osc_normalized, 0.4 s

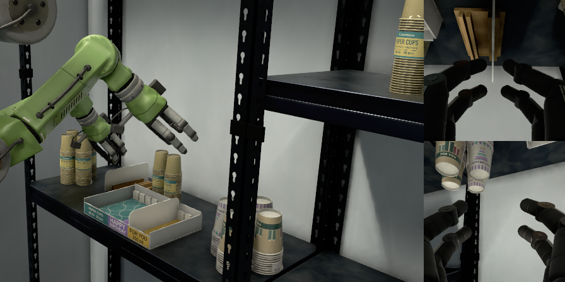R 433 -256 953, 66 -28 -69, 39 92 0, 60, tips 18 -38 147, 18 38 147, -18 38 147, -18 -38 147. L 595 163 788, 59 -5 -81, 8 100 0, 18, tips 18 17 146, 18 -17 146, -18 -16 146, -18 16 146. Base. Camera -327 -954 1215, 76 60 -25, 63 -77 5

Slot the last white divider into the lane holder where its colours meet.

[0.002, 0.000, -0.001, 0.000, 0.000, 0.000, 0.04, 0.000, 0.000, 0.000, 0.000, 0.000, 0.000, 0.000, 0.000, 0.000, 0.000, 0.000, 0.000, 0.227, -0.026, -0.162, 0.000, 0.000, 0.000, 0.73, 0.000, 0.000, 0.000, 0.000, 0.000, 0.000, 0.000, 0.000, 0.000, 0.000, 0.000, 0.000, 0.000, 0.000, 0.000]
